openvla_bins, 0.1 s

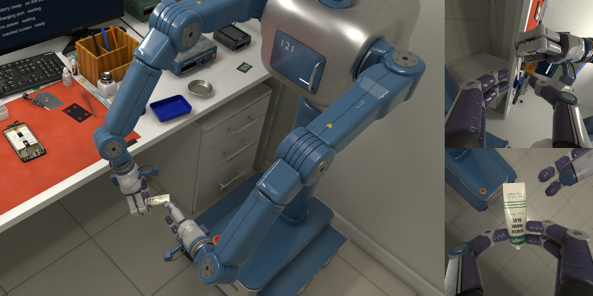R -207 158 1216, 28 73 62, 7 63 -78, 22, tips 0 -22 129, 12 18 130, -12 16 131. L -136 169 1163, -55 -44 71, -21 -75 -62, 30, tips 0 24 146, 12 -23 147, -12 -23 147. Camera 1804, 12 -69 -71

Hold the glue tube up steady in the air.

128 128 128 128 128 128 13 128 128 128 128 128 128 128 128 128 128 128 128 128 128 128 60 128 128 128 128 128 128 128 128 128
